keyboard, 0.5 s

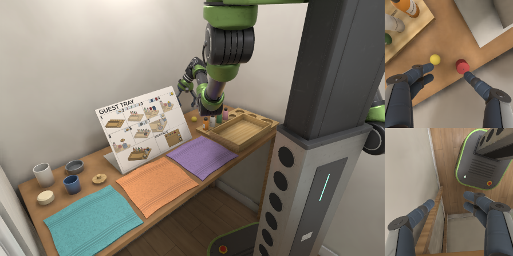R 546 690 966, 0 100 0, -74 0 -67, 55, tips 0 -37 146, 12 36 147, -12 36 147. L -44 554 1253, 0 100 0, -100 0 -4, 57, tips 0 37 145, 12 -37 146, -12 -37 146. Base. Camera 677, -1 50 87, 100 2 0

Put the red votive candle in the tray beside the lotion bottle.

L> a31 f32 w15 q4
